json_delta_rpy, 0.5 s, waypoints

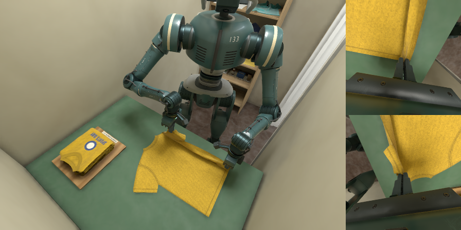R 337 -142 905, 1 0 -100, 94 -33 1, 2. L 424 168 832, 0 -1 -100, -94 33 0, 4. Base. Camera 896 -16 1633, -67 -14 -73, -24 97 3

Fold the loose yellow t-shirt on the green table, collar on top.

{"right": {"position": {"x": 6.2, "y": -1.2, "z": -1.5}, "rotation": {"roll": 0.2, "pitch": 0.8, "yaw": 0.0}, "grip": 0.00}, "left": {"position": {"x": 1.7, "y": 0.0, "z": -0.5}, "rotation": {"roll": 0.2, "pitch": 0.8, "yaw": 0.0}, "grip": 0.02}, "base": {"forward": 0.1, "left": 0.0, "turn_left": 0.0}}
